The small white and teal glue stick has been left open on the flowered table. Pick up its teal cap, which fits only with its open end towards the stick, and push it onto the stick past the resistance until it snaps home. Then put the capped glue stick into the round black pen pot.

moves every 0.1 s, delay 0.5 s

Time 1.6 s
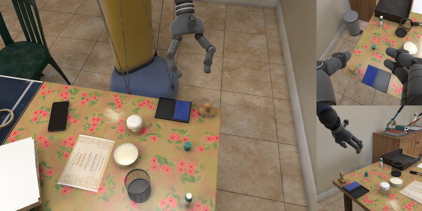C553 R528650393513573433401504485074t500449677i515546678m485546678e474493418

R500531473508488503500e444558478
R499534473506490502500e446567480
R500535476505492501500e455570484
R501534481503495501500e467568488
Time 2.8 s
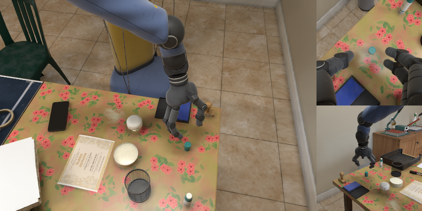C553 R526690362521589460412499452068t500454676i515545678m485545678e417550393

hold
hold
hold
hold
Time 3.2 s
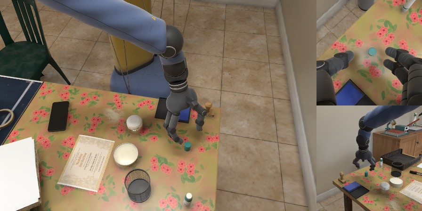C553 R526695361522589460412500452068t500454676i515545678m485545678e414560393

R501496502
hold
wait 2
R500504500t500505500i500495500m500495500
R499509497
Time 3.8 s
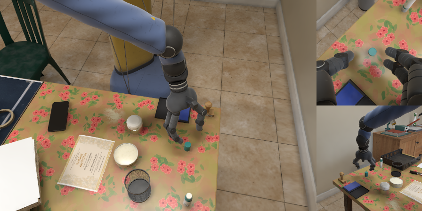C553 R526695361522589460412500452068t500454676i515545678m485545678e414560393

R499515495t500505500
R500519493t500505500i500496500m500496500
R500519494t500505500i500496500m500496500
R501517496t500505500i500496500m500496500
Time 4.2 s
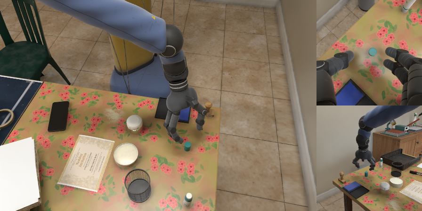C553 R526694361522589460412500452068t500454676i515545678m485545678e414560393

R501513498t500505500i500496500m500496500
R501511499t500505500i500496500m500496500
R501507499t500505500i500496500m500496500
R501504500t500504500i500496500m500496500
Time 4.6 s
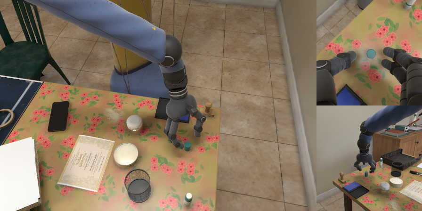C553 R526702358522589460412500452056t500461676i515539678m485539678e415564393

R500501501t500504500i500496500m500496500
Rt500504500i500496500m500496500
Rt500504500i500496500m500496500
Rt500504500i500496500m500496500
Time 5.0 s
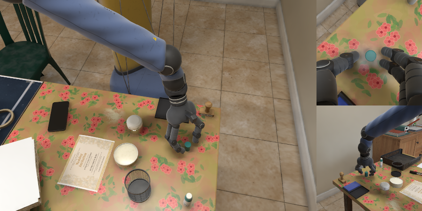C553 R526708357522589460412500452045t500467676i515535678m485535678e417568393

Rt500504500i500496500m500496500
Rt500504500i500496500m500496500
Rt500504500i500496500m500496500
Rt500504500i500496500m500496500
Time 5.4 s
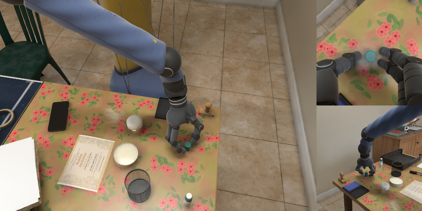C553 R526709357522589460412500452035t500472676i515530678m485530678e417569393

Rt500504500i500496500m500496500
Rt500504500i500496500m500496500
Rt500499500i500501500m500496500
Rt500504498i500497499m500498499
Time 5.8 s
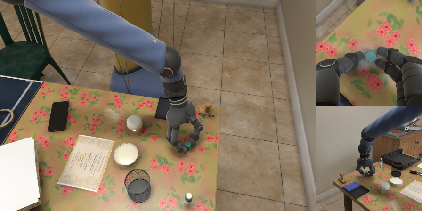C553 R526709357522589460412500452025t500477676i515525678m485525678e417569393

Rt500515494i500489496m500490496
R501499501t500524489i500482493m500484493
Rm500484494
Ri500482493m500484494
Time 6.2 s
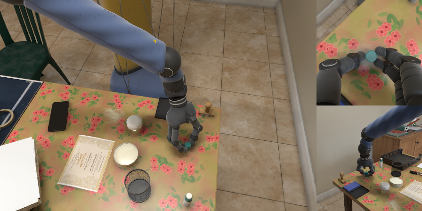C553 R526709357522589460412500452018t500481677i515522678m485521678e417569393

R500497501t500521490i500481493m500483494
R500493500
R500487500t500522490i500480493m500482494
R500477498t500522489m500482493e496487499
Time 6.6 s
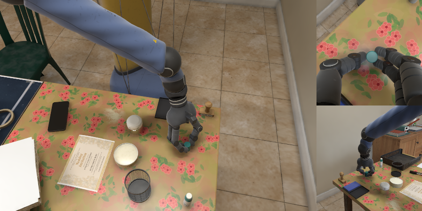C553 R527710357522589460412500452014t500484675i515521677m485520677e418569393

R499469493t500523489e494483499
R497465483i500480492e491484501
R496466472500501500500e492485501
R495473462e496488500
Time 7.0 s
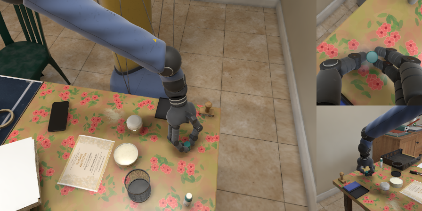C553 R526708356522589460412500452013t500484675i515521677m485519677e417568393

R494481457500501500500
R493486453499501500500
R493490454499502500500
R493491456
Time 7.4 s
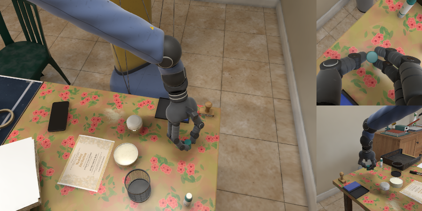C553 R526696351522589460412500452013t500484675i515520677m485519677e414562393

R494492461
R495494468
R496496475
R497497483
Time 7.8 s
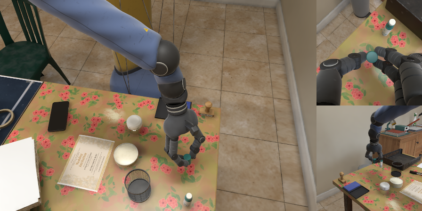C553 R523689332521589460412500453013t500484675i515520677m485519677e413557393

R498497490
R500498496
R501498500499501500500
hold
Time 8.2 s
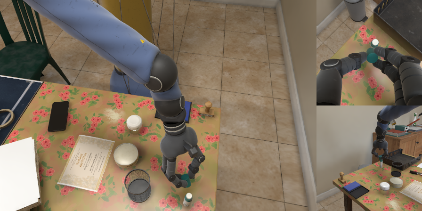C553 R520686316521589460411500454011t500485675i515519677m485518677e415558393

R500498502499500500500
hold
hold
hold
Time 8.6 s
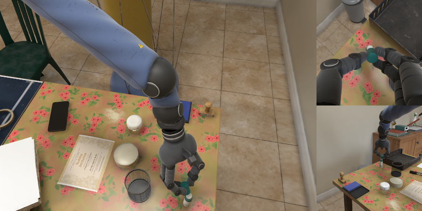C553 R520686311521589459411500454011t500485675i515519677m485518677e416558393

hold
hold
R501498500502500501500
R503498497506500504500
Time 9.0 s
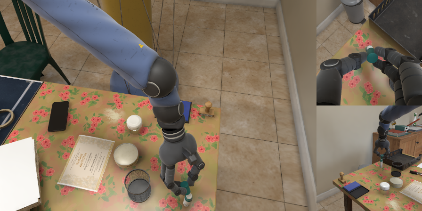C553 R520686311521588458411500455011t500485675i515519677m485518677e416558393

R506498495509500507500
R506498495511501509500
R505498495512501510500m500482492
R505497496511500509500
R505497496510500508500
R503498497506501506500
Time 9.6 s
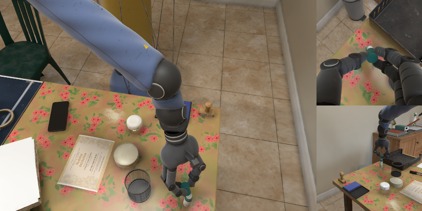C553 R520686310518591463411499454011t500485675i515519677m485518677e419558392

R503500498
R501502500
R501503501500500501500
R501503501
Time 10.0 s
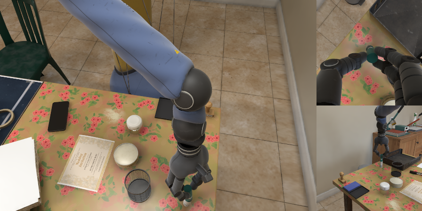C553 R522686308506598479411496454011t500485675i515519677m485518677e438558392

R501503501
R500503500502500501500
R500503499505500502500
R501503499506499504500
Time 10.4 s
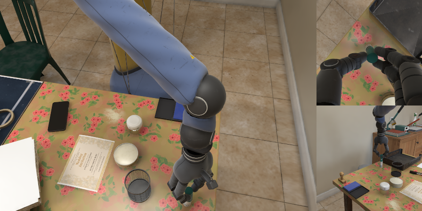C553 R523687307502599483411494455011t500485675i515519677m485518677e448559393

R501502499507499504500
R500503498507500504500
R500502498507500504500
R503502501504500503500
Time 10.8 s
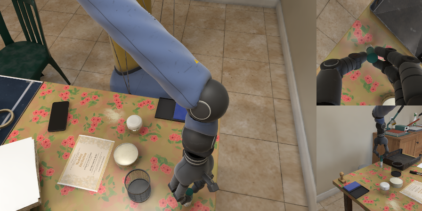C553 R523689307501599486411494455011t500485675i515519677m485518677e451561393

R503501503t500521490i500480492
R498503504
R497504503
R498505503
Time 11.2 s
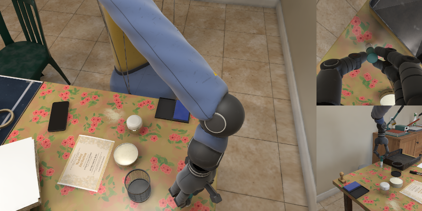C553 R523692305496600496412495453011t500485675i515519677m485518677e467567397

R499507503
R499508503
R498508504
R499498503
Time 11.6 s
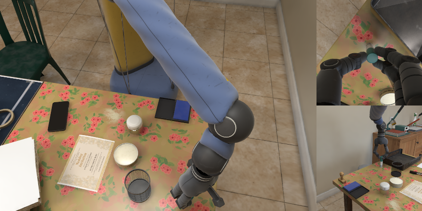C553 R524692305494600499412494453011t500485675i515519677m485518676e477573400

Rt500522489i500482493m500483494
hold
R498498504
R498499504
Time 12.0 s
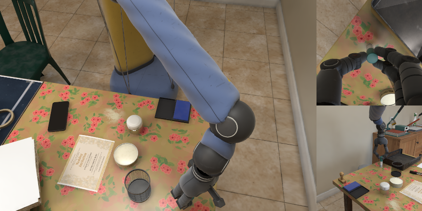C553 R525693305494600498412494453011t500485675i515519677m485518676e479574401

hold
hold
R498495504
R497489504
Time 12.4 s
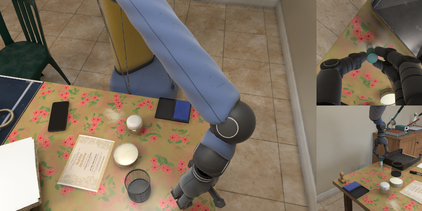C553 R525693305494600499412494453011t500485675i515519677m485519676e479573401

R496477504
R495467505
R488461507498501499500
R480460510497502498500
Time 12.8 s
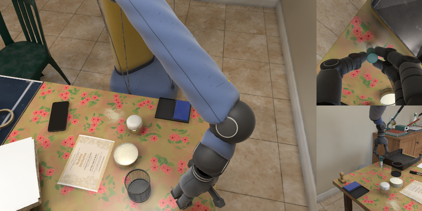C553 R525692305494600499412494453011t500485675i515519677m485519677e478573401

R472462511497502498500
R467470514496502498500
R461478516496502498500
R455484518496502497500
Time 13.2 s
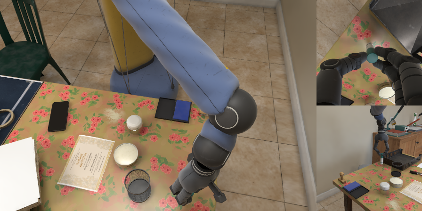C553 R523683306494600498412494453011t500485675i515519677m485519677e472565398

R453488518496502497500
R455491517496502498500
R461493516497502498500
R469495513
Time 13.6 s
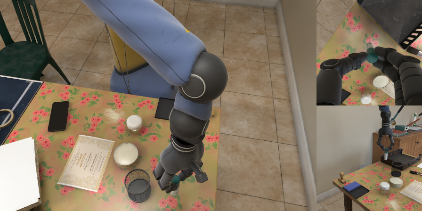C553 R510669310497600491410493457011t500485675i515519677m485519677e444549393

R475496510499501499500
R483497507
R490498505
R496498503501500501500
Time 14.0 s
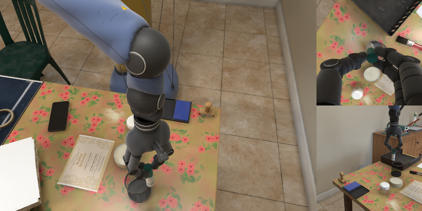C553 R491665317500599484409493459011t500485675i515519677m485519677e413543394

hold
hold
Rm500482493
R500498502
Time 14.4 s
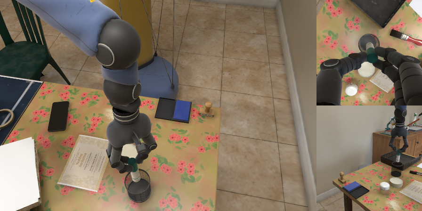C553 R481664320501598482408494461011t500485675i515519677m485519677e398542397

hold
R501502500
R502508499
R503517498
R503524497
R502527496
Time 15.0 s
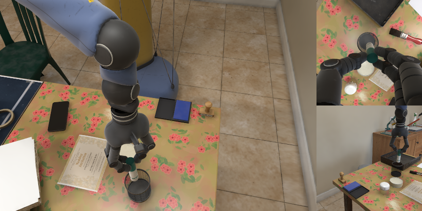C553 R480664320500599483408494461011t500485675i515519677m485519677e398542397

R502526497
R502523497
R503520498
R502516499
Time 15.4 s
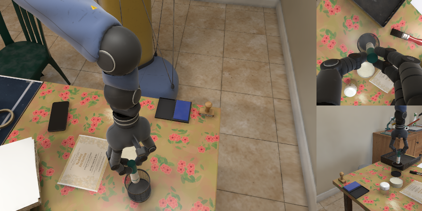C553 R481668320500599483408494461011t500485675i515519677m485518677e400545396

R501513499
R500509500
R500505500
R501501500
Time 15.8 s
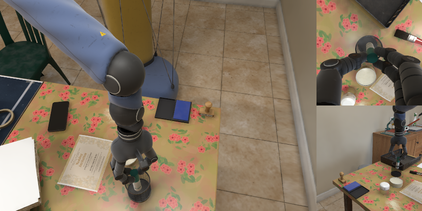C553 R482680317500599484408494461011t500485675i515519677m485519677e404551395

hold
hold
hold
Rt500514494i500489496m500488496
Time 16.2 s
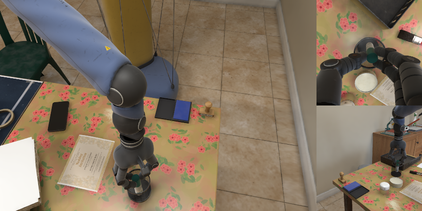C553 R483687316500599483408494461011t500485675i515519677m485519677e406555394

Rt500502499i500498499m500498499
Rt500499500i500501500m500501500
Rt500498500i500502500m500502500
Rt500498500i500502500m500503500
Rm500502500
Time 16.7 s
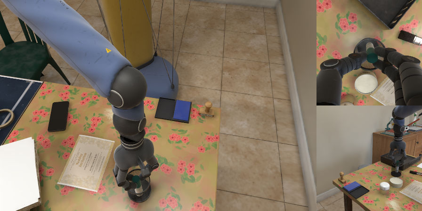C553 R483688316500599483408494461011t500485675i515519677m485519677e407555394

hold
hold
hold
Rt500496500i500499500m500499500
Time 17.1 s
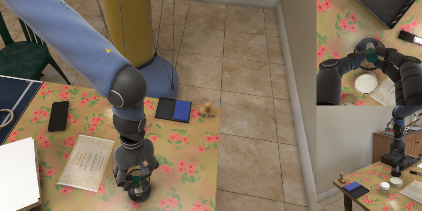C553 R483688316500599483408494461017t500482675i515522677m485521677e407555394

Rt500495501m500500501
Rt500495501i500500501
hold
Ri500501500m500501500
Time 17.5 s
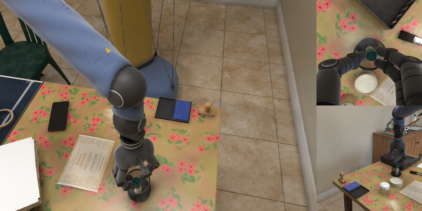C553 R483688316500599483408494461019t500481675i515523677m485522677e407555394

R500494502t500490500i500509500m500509500
R500486502t500482500i500518500m500518500e502493500
R500474502499500499500
R499461504498500499500t500490500
R495457510495500498500t500497500
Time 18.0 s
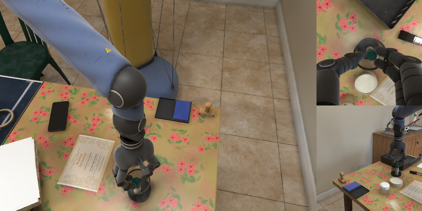C553 R483688316500599483408494461024t500476676i515523678m485523678e407555394

R494458516491499496500
R493465518489499495500
R494472518491499496500
R495482515494500498500
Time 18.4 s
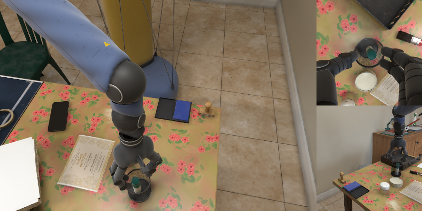C553 R483683316501598482408494461054t500461676i515537678m485537678e405551395

R497489510497500499500
R498494506499500499500
hold
R500497502
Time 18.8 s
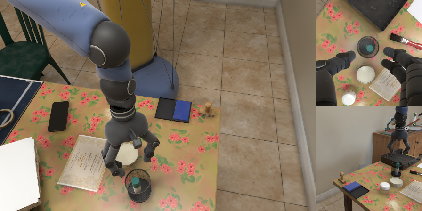C553 R481666321506595471408494461060t500458676i515541678m485540678e388545399

hold
hold
hold
R500498502
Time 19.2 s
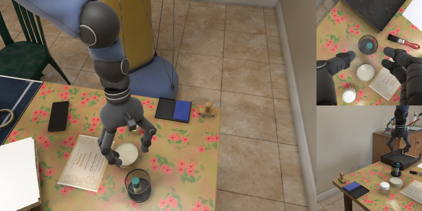C553 R479661325509593465408494461060t500458676i515541678m485540678e381543402

hold
R500498501
hold
hold
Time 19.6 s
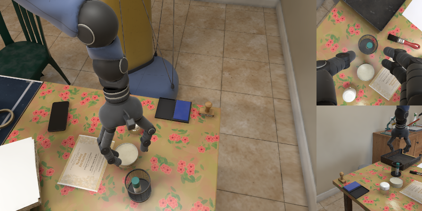C553 R479661325509593465408494461060t500458676i515541678m485540678e380543402

hold
hold
hold
hold
